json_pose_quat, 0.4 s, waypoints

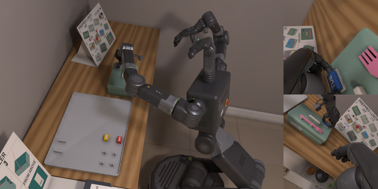R 311 -275 282, 0 0 -100, 94 34 0, 96, tips 15 -12 123, 21 106 124, 4 106 125, -13 107 122, -28 104 102. L 663 -105 94, 30 11 -95, -33 94 0, 25, tips 15 -20 125, 15 -74 125, 6 -45 63, -11 -43 56, -22 -42 51. Base. Camera -129 1528 1321, 27 -73 -62, -89 -44 12
{"right": {"position": [0.311, -0.275, 0.282], "rotation": [0.001, 0.575, 0.818, -0.002], "gripper": 0.096, "thumb": [0.015, -0.012, 0.123], "index": [0.021, 0.106, 0.124], "middle": [0.004, 0.106, 0.125], "ring": [-0.013, 0.107, 0.122], "little": [-0.028, 0.104, 0.102]}, "left": {"position": [0.663, -0.105, 0.094], "rotation": [0.159, -0.167, 0.973, 0.027], "gripper": 0.025, "thumb": [0.015, -0.020, 0.125], "index": [0.015, -0.074, 0.125], "middle": [0.006, -0.045, 0.063], "ring": [-0.011, -0.043, 0.056], "little": [-0.022, -0.042, 0.051]}, "base": [0.000, 0.000, 0.000]}

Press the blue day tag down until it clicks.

{"right": {"position": [0.311, -0.274, 0.282], "rotation": [0.002, 0.575, 0.818, -0.003]}, "left": {"position": [0.665, -0.104, 0.102], "gripper": 0.028, "thumb": [0.015, -0.017, 0.125], "index": [0.015, -0.075, 0.125], "middle": [0.006, -0.043, 0.070], "ring": [-0.011, -0.041, 0.062], "little": [-0.021, -0.040, 0.056]}}
